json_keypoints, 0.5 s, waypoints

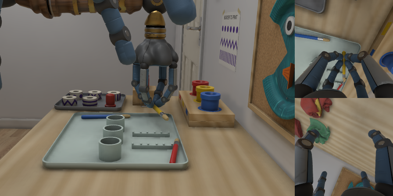R 659 -337 270, 33 -17 -93, 18 98 -11, 195, tips 0 -110 179, 109 0 179, 0 109 179, -109 0 179. L 605 269 68, 0 0 -100, 24 97 0, 13, tips 0 16 177, 16 0 177, 0 -17 177, -17 1 177. Base. Camera 800 -608 296, -23 94 -24, 97 24 2
{"right": {"points": [619.7, -317.0, 381.3, 639.9, -442.5, 282.1, 679.0, -232.0, 257.8], "thumb": [0.0, -109.6, 178.9], "index": [109.4, 0.0, 179.0], "middle": [0.0, 109.4, 179.0], "ring": [-109.4, 0.0, 179.0]}, "left": {"points": [604.8, 268.5, 188.1, 608.7, 284.9, 68.2, 600.6, 252.7, 68.1], "thumb": [0.0, 16.2, 177.3], "index": [16.1, -0.2, 176.8], "middle": [0.2, -16.5, 176.7], "ring": [-16.6, 0.6, 176.6]}, "base": [0.0, 0.0, 0.000]}

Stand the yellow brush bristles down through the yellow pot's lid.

{"right": {"points": [619.9, -317.1, 381.2, 640.0, -442.6, 281.9, 679.2, -232.2, 257.6]}, "left": {"points": [600.3, 272.8, 235.2, 619.1, 293.6, 117.6, 608.3, 266.5, 114.7], "thumb": [0.0, 13.2, 175.3], "index": [13.1, 3.8, 174.8], "middle": [-1.8, -15.5, 175.7], "ring": [-14.9, -0.4, 176.0]}, "base": [0.0, -0.1, 0.000]}
